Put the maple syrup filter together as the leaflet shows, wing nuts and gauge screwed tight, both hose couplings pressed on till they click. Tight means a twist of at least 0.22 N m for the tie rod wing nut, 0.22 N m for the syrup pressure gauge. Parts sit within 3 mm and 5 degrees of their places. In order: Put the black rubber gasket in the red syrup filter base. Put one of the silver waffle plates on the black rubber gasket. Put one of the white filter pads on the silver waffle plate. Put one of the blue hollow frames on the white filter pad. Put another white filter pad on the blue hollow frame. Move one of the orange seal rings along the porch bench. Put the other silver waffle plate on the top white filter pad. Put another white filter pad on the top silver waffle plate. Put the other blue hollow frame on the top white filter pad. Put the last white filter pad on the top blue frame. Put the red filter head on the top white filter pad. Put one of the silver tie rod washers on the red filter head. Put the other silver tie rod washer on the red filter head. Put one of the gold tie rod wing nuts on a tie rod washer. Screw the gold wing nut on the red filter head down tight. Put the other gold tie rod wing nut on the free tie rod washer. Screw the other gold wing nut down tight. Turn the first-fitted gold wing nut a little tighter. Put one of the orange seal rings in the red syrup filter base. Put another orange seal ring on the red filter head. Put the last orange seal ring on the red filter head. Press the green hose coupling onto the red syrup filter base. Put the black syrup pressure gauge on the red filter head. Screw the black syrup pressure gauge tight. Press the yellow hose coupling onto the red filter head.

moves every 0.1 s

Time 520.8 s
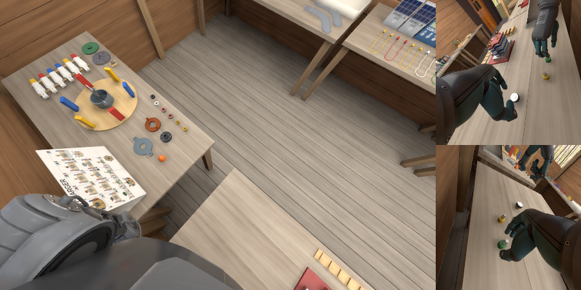C571 R526718093500600500470500595041t515519624i523575625m506575625r490540566e579618128 L497696147499600500401499512018t517476607i517430608m506457574r490460566e419647225

R501512510
R501517510
R500518506
R500516503
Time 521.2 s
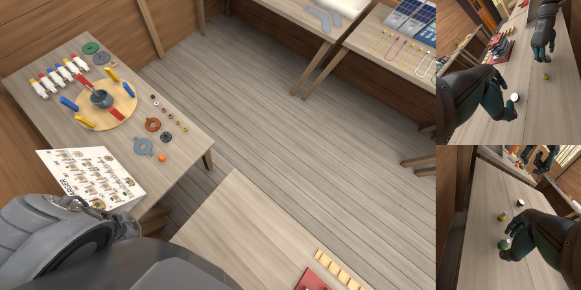C571 R527725097500600500470500595041t515519624i523575625m506575625r490540566e577620129 L497696147499600500401499512018t517476607i517430608m506457574r490460566e419647225

R500513502
R500510500
R500508500t500505500i500496500m500496500
R500505500
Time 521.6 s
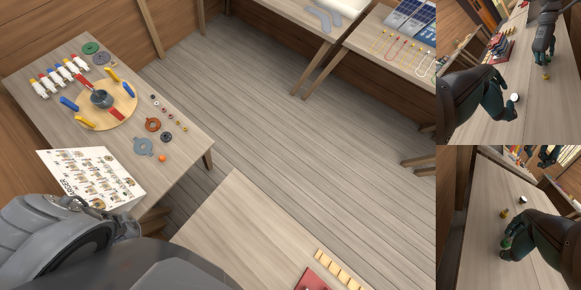C571 R527729097500600500470500595039t515520624i523574625m506574625r490540566e573622129 L497696147499600500401499512018t517476607i517430608m506457574r490460566e419647225

R500503500m500496500
Rt500504500i500496500m500496500
Rm500496500
Rt500503500i500497500m500496500
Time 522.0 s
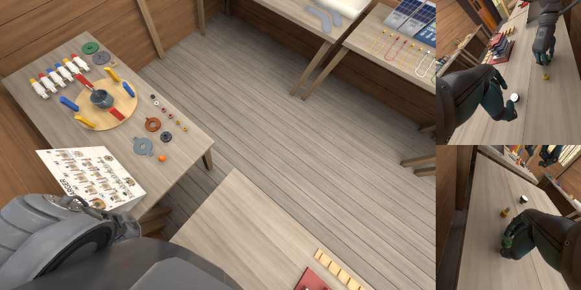C571 R527730097500600500470500595029t515524624i523569625m506569625r490540566e573622129 L497696147499600500401499512018t517476607i517430608m506457574r490460566e419647225

Rt500504500i500496500m500496500
Rt500504500m500496500
Rt500505500i500496500m500496500
Rt500505500i500496500m500496500
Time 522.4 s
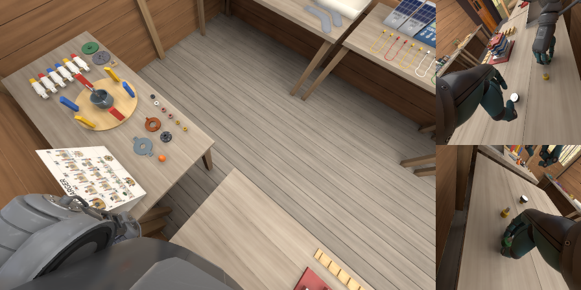C571 R527730097500600499470501595024t515526625i523565625m506564625r490540566e573622129 L497696147499600500401499512018t517476607i517430608m506457574r490460566e419647225

Rt500506499m500496500
Rt500506499i500496500m500496500
Rt500502499i500496500m500495500
Rt500503500i501500500m500499500
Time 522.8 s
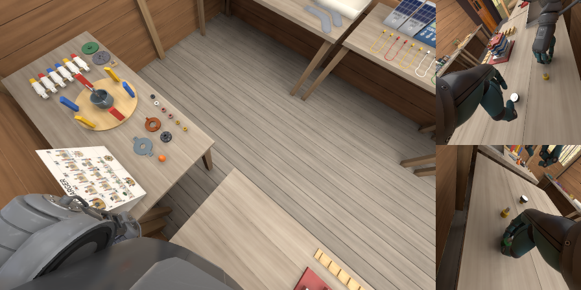C571 R527730097500600499470500595018t515527625i524561625m506560626r490540566e573622129 L497696147499600500401499512018t517476607i517430608m506457574r490460566e419647225

R500501501t501509498i500499499m500498498r500500498
R500497501t501515496i499497498m500496497r500500497
R500491501t501516495i499495498m500494497
R501482500t500509498i499496499m500495499r500500497
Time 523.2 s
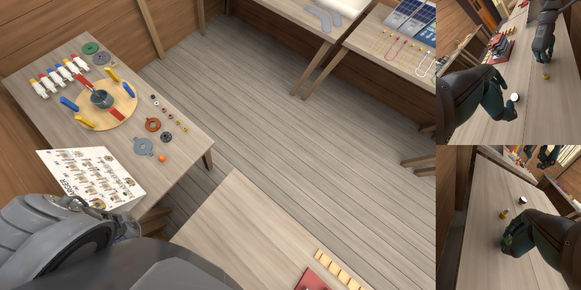C571 R527727097500600500470500595015t515531624i524562625m506561625r490540563e574622129 L497696147499600500401499512018t517476607i517430608m506457574r490460566e419647225

R503475501i499495499m500495498r500500497e521488501
R515469507500498500500e534482506
R529467514501495500500r500500497
R542467519501494500500
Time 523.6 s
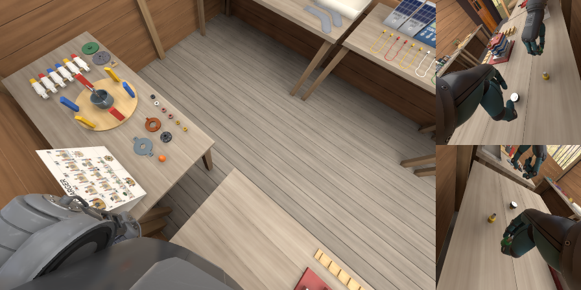C571 R535714101500600500466500594016t515530624i524561625m506560625r490540560e588614131 L497696147499600500401499512018t517476607i517430608m506457574r490460566e419647225

R547470523500493500500t501512497r500501497
R550472525500492500500t501513496i499494498m500494498
R552473526501492501500t501514496r500501498
R553474525501492501500r500501498
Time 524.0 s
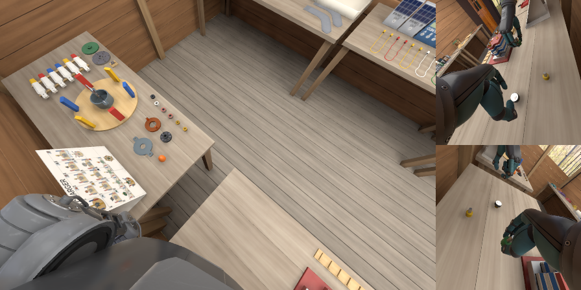C571 R556702112500600500456500590015t515531624i524562625m506560625r490541557e607594138 L497696147499600500401499512018t517476607i517430608m506457574r490460566e419647225

R553476525501493500500t501513496
R553477526501493500500m499493497r500501499
R553479526501492501500
R554480527500492501500
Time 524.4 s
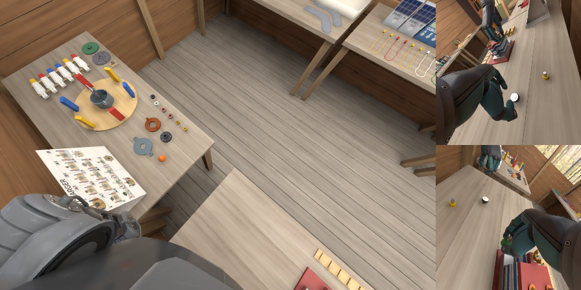C571 R579693123500600500446500584015t515531624i524562625m506560625r490542556e615571143 L497696147499600500401499512018t517476607i517430608m506457574r490460566e419647225

R554482527500492500500
R555484527501492500500
R556485527501492500500
R556487527500492500500
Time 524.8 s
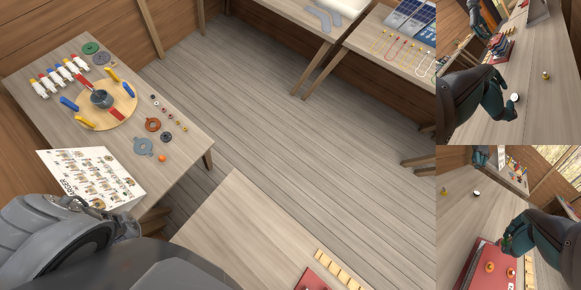C571 R602686134500600500436500577015t515531624i524562625m506560625r490542556e616556146 L497696147499600500401499512018t517476607i517430608m506457574r490460566e419647225

R555490527500492500500
R554493527500492500500
R551497525501492500500
R539510519501494500500
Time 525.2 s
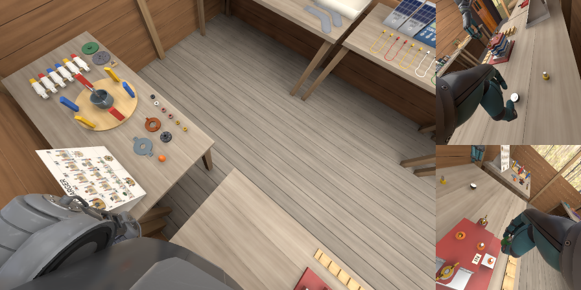C571 R624684145500600501427500569015t515531624i524562625m506560625r490542556e617553148 L497696147499600500401499512018t517476607i517430608m506457574r490460566e419647225

R523525512500497500500
R509534506
R502537502
R500538500t500512496r500501500
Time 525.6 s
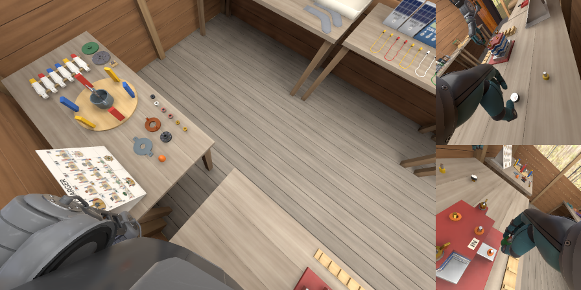C571 R628698147500600500426500568015t515531624i524562625m506560625r490542556e617567147 L497696147499600500401499512018t517476607i517430608m506457574r490460566e419647225

R499538500
R500532500
R500524500
R500514500
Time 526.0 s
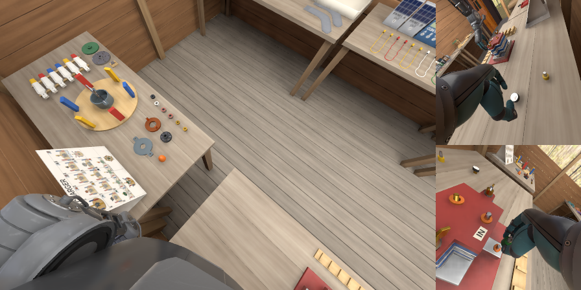C571 R628710147500600500427500568015t515531624i524562625m506560625r490543556e616581146 L497696147499600500401499512018t517476607i517430608m506457574r490460566e419647225

R500507500
hold
hold
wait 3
R500501500
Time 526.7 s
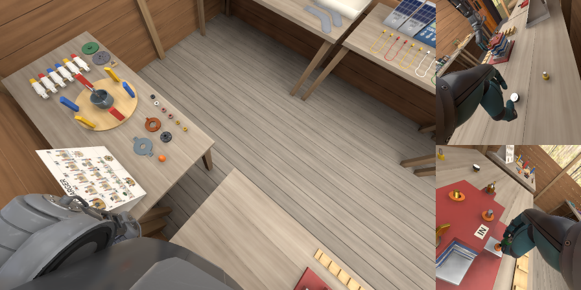C571 R628711147500600500427500568015t515531624i524562625m506560625r490543556e615583146 L497696147499600500401499512018t517476607i517430608m506457574r490460566e419647225

R499503499
R499505499
R499506498
R500506498
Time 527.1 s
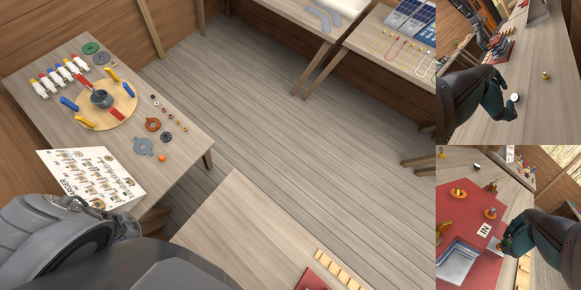C571 R628713146500600500427500568015t515531624i524562625m506560625r490543556e615585146 L497696147499600500401499512018t517476607i517430608m506457574r490460566e419647225

R500505498
R500505499
R500506500
R500506500
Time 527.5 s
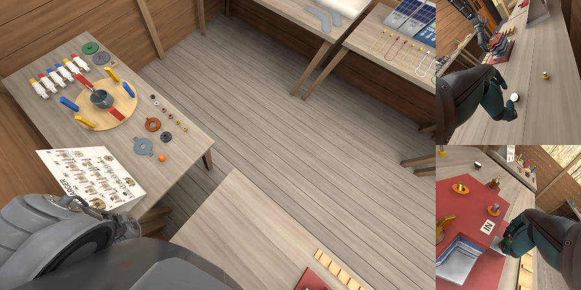C571 R628716146500600500426500568015t515531624i524562625m506560625r490543556e614588146 L497696147499600500401499512018t517476607i517430608m506457574r490460566e419647225

R500506500
R500505500
R500506500
R500499500t499512497i499493498
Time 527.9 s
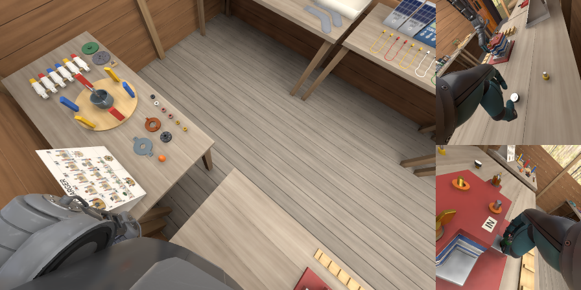C571 R628718146500600500426500568015t515531624i524561625m506560625r490543556e613590146 L497696147499600500401499512018t517476607i517430608m506457574r490460566e419647225

hold
hold
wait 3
R501502500t501516495i498492497m500492496
R501505500t502525491i497487495m500488494
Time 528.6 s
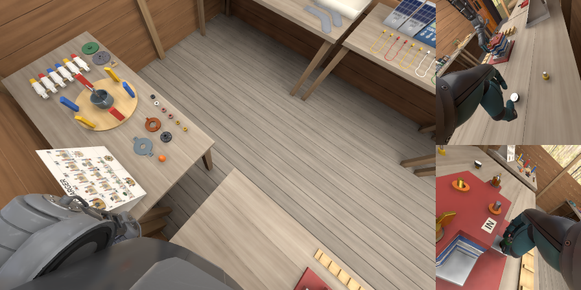C571 R628717146500600500427500568015t514530624i524561625m506560625r490543556e614590146 L497696147499600500401499512018t517476607i517430608m506457574r490460566e419647225

R500506500t503528489i497486494m500486493
R500507500
R500508500
R500509500
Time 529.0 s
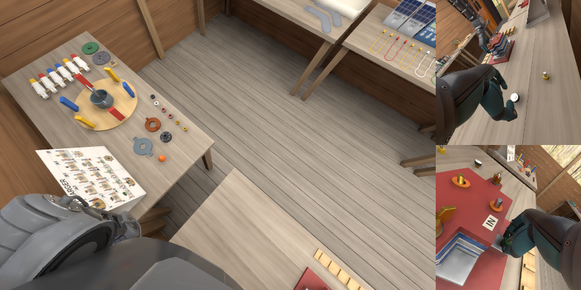C571 R628719146500600500427500568014t515532624i523561624m506560625r490543556e613592147 L497696147499600500401499512018t517476607i517430608m506457574r490460566e419647225

R500508500
hold
hold
R499502500
